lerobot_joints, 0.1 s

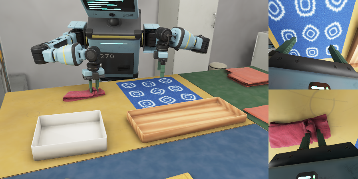R joints 115 30 -82 111 -96 97 -123, 460 -98 27, 0 -1 -100, -40 91 -1, 24. L joints 121 61 -70 124 99 -105 -25, 420 275 128, 0 0 -100, 100 0 0, 110. Torso joints 312. Base. Camera 1650 89 546, -92 3 -40, 2 100 2
{"right_j1.pos": 114.9, "right_j2.pos": 29.8, "right_j3.pos": -82.1, "right_j4.pos": 111.3, "right_j5.pos": -95.6, "right_j6.pos": 96.7, "right_j7.pos": -123.2, "right_grip.pos": 22, "left_j1.pos": 120.9, "left_j2.pos": 60.9, "left_j3.pos": -69.9, "left_j4.pos": 124.5, "left_j5.pos": 99.4, "left_j6.pos": -105.4, "left_j7.pos": -25.1, "left_grip.pos": 100, "t1.pos": 312.3, "forward.pos": 0.0, "left.pos": 0.0, "turn_left.pos": 0.0}

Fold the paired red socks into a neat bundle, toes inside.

{"right_j1.pos": 116.0, "right_j2.pos": 25.5, "right_j3.pos": -83.1, "right_j4.pos": 111.1, "right_j5.pos": -96.0, "right_j6.pos": 98.8, "right_j7.pos": -119.0, "right_grip.pos": 45, "left_j1.pos": 121.0, "left_j2.pos": 60.9, "left_j3.pos": -69.8, "left_j4.pos": 124.5, "left_j5.pos": 99.5, "left_j6.pos": -105.5, "left_j7.pos": -25.1, "left_grip.pos": 100, "t1.pos": 312.3, "forward.pos": 0.0, "left.pos": 0.1, "turn_left.pos": 0.0}
